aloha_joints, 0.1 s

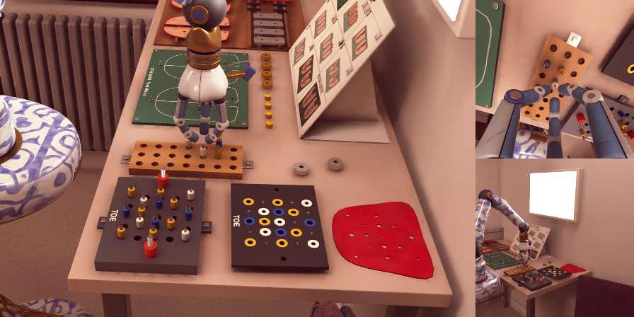R joints -44 28 -40 115 26 46 85, 462 78 71, 0 0 -100, -11 -99 0, 16, tips 0 -16 146, 13 8 147, -14 8 147. Torso joints 532. Base. Camera 513 -882 702, 1 81 -58, 100 1 4
[-0.769, 0.497, -0.705, 2.004, 0.449, 0.799, 1.482, 0.11, 0.000, -0.016, 0.146, 0.013, 0.008, 0.147, -0.014, 0.008, 0.147, 0.532, 0.000, 0.000, 0.000]

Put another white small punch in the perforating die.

[-0.736, 0.540, -0.667, 2.017, 0.500, 0.746, 1.456, 0.11, 0.000, -0.016, 0.146, 0.014, 0.008, 0.147, -0.014, 0.008, 0.147, 0.532, 0.000, 0.000, 0.000]
